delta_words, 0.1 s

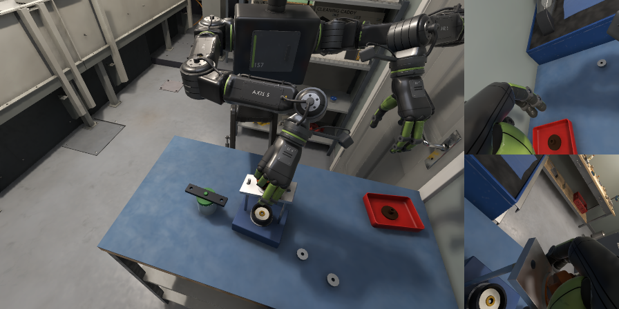R 99 461 301, -26 96 2, -36 -8 -93, 39, tips 18 18 124, 23 71 124, 6 74 125, -10 44 56, -22 42 51. L 390 365 408, 0 100 1, -20 -1 98, 74, tips 15 -2 124, 24 -91 126, 7 -91 126, -10 -40 66, -21 -39 59. Base. Camera 639, 2 74 67, 100 -2 0

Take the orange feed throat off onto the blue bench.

R right 2 up 3 tipaway 2 tipright 1 close 16t502539487i499484496m499478491r500499500l501499501 L away 1 open 1t500500500i500500500m500499500r500500500l500500500 B500500500
